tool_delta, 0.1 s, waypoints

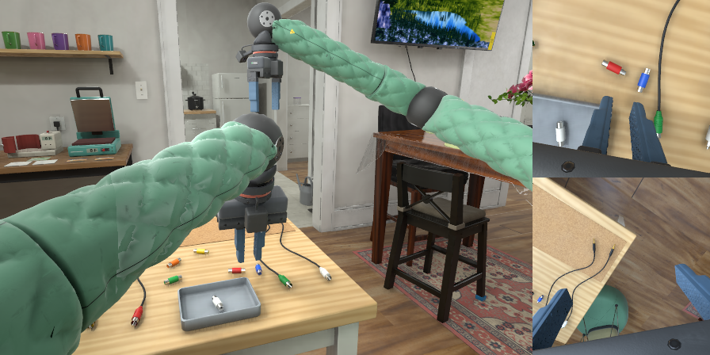R -2 40 932, 0 100 0, 46 0 89, 110. L -34 276 551, -7 97 24, 96 0 27, 20. Camera 1186, 0 25 97, 100 1 0

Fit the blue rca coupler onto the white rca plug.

R499500499500500500500 L516519514497505510500
